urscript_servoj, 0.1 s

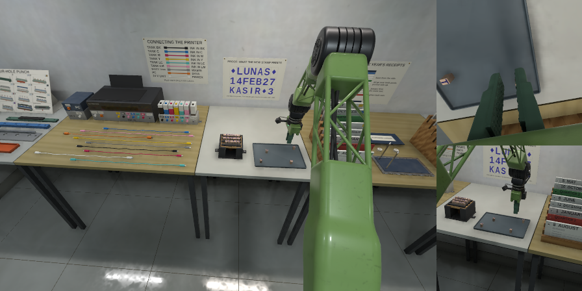R joints 8 53 88 0 40 -99, 955 -127 60, 0 1 -100, 100 1 0, 17. Torso joints 643. Base. Camera 25 201 794, 76 5 -64, 7 -100 0
servoj([0.1422, 0.9169, 1.5327, 0.0084, 0.6979, -1.7302])
rq_move(214)
set_torso([0.643])
set_base([0.000, 0.000, 0.0000])

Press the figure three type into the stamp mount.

servoj([0.1747, 0.9434, 1.5066, 0.0039, 0.6941, -1.7599])
